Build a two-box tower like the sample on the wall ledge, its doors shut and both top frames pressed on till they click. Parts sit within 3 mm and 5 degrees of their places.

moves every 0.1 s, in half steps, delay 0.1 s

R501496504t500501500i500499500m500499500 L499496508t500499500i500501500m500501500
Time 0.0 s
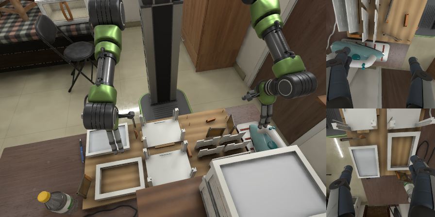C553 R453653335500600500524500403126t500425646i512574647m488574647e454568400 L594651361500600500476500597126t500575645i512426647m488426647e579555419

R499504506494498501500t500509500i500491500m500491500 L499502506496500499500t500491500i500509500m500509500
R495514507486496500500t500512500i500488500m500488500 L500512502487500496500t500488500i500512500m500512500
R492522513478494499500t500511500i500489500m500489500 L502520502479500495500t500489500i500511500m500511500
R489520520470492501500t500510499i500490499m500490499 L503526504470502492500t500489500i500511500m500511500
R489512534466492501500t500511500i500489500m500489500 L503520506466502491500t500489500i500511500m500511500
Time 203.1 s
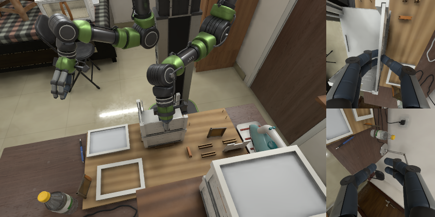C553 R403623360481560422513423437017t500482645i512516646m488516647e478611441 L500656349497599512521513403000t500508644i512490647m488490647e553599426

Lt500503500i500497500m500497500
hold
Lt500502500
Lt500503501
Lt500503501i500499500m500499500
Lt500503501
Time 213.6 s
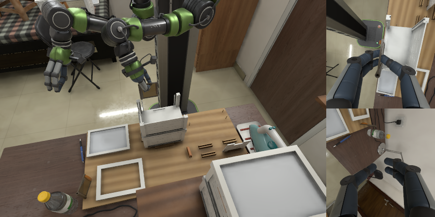C553 R403613360481560423513423437017t500482645i512516646m488516647e478600442 L483628377530593523526515405000t500506643i512494646m488494646e533580430

hold
hold
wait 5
L503508504498500498500
L503516506
L503520506
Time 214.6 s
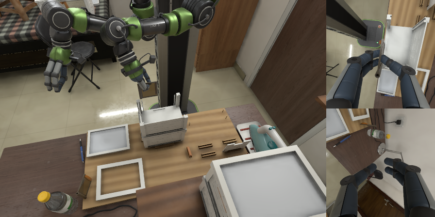C553 R403613360481560423513423437017t500482645i512516646m488516647e478600442 L482628378530593523526515405000t500506644i512494646m488494646e533580430

L503518504
L503516504
L503512504
hold
L502502502
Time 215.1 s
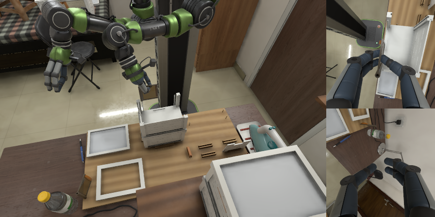C553 R403613360481560423513423437017t500482645i512516646m488516647e478600442 L482632378530593522526514405000t500506644i512494646m488494646e533580430

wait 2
Lt500472481i500527483m500528482
L501502504
L501522504
L500544502
L502566502
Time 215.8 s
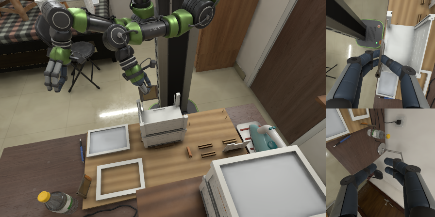C553 R403613360481560423513423437017t500482645i512516646m488516647e478600442 L482634378530593522526514405000t500507644i512494646m488495646e533580430

L502576502
L503574504
L503562504
L500544502
L500528502
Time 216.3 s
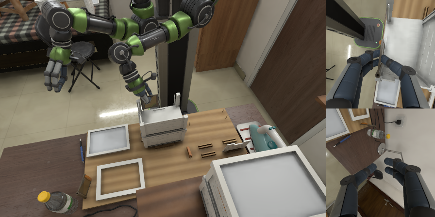C553 R403613360481560423513423437017t500482645i512516646m488516647e478600442 L483648378531592523526515405000t500507644i512494646m488495646e532579429

hold
L503504504t500478487i500521489m500522488
Lt500492496i500508497m500508497
Lt500501500i500499500m500499500
Lt500502500i500498500m500498500
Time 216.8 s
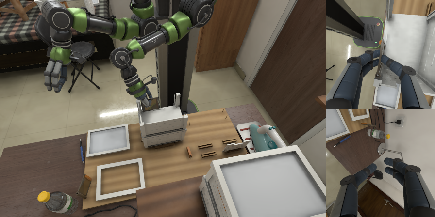C553 R403613360481560423513423437017t500482645i512516646m488516647e478600442 L482654378530593522526514405000t500507644i512494646m488494646e531578429

Lt500502500i500497500m500497500
Lt500503500i500497500m500497500
Li500497500m500497500
Li500497500m500496500
Lt500502501i500497500
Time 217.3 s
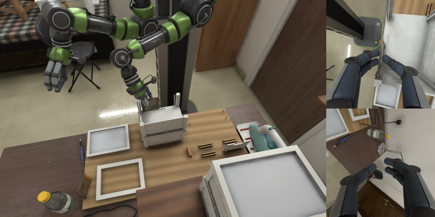C553 R403613360481560423513423437017t500482645i512516646m488516647e478600442 L482654378530593522526514405005t500512644i512490646m488490646e531578429

Lt500502501i500497500m500497500
Lt500502501
hold
Lt500502500
hold
Lt500501500
hold
L502494502t500502500i500498500m500498500
L502474502
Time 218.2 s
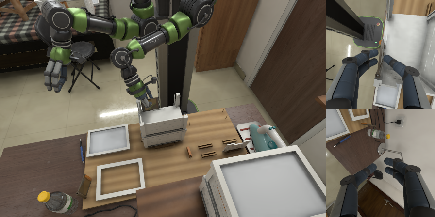C553 R403613360481560423513423437017t500482645i512516646m488516647e478600442 L482653378530593522526514405012t500515645i512486646m488486646e531578429

L502448502
L500418500500500498500
L497396496500498498500
L503386493498492502500
L513392492499484506500
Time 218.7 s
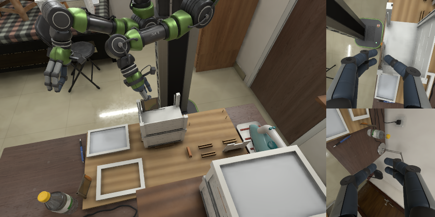C553 R404613360481560422513423437017t500482645i512516646m488516647e478600442 L482639377531593522527514405015t500517645i512485646m488485646e532580430

L522430486500472510500
L527472478500464512500
L528506471498460514500
L528520469498458514500
L528526469496456515500
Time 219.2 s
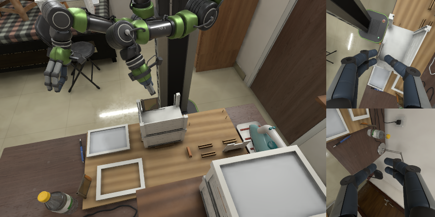C553 R404613360481560423513423437017t500482645i512516646m488516647e478600442 L486629373516595527547516413015t500517645i512485646m488485646e536581427

L528526469496456515500
L532524469496456513500
L532522469496456513500
L533522467496456511500
L533522467496456511500
